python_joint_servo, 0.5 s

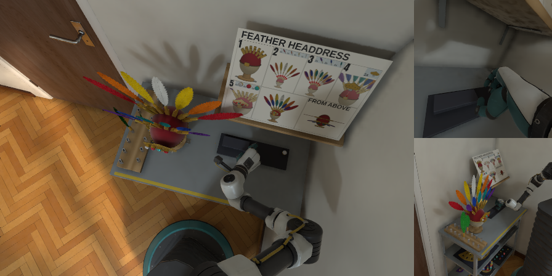R joints -46 43 92 -28 -70 154, 129 -621 73, 25 -42 -87, -28 -89 35, 17, tips 17 25 107, 17 69 107, 6 44 74, -10 40 66, -22 39 59. Torso joints 449. Base. Camera 115 -297 1171, 16 -23 -96, -80 -60 1
arm.servo_j([-0.805, 0.744, 1.606, -0.481, -1.223, 2.687])
arm.gripper.move(0.017)
arm.move_thumb(0.017, 0.025, 0.107)
arm.move_index(0.017, 0.069, 0.107)
arm.move_middle(0.006, 0.044, 0.074)
arm.move_ring(-0.010, 0.040, 0.066)
arm.move_little(-0.022, 0.039, 0.059)
torso.move(0.449)
base.move(0.000, 0.000, 0.000)

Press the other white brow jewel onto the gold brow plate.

arm.servo_j([-0.947, 1.002, 1.578, 0.105, -1.143, 2.849])
arm.move_thumb(0.017, 0.024, 0.107)
arm.move_middle(0.007, 0.044, 0.074)
arm.move_little(-0.021, 0.039, 0.060)
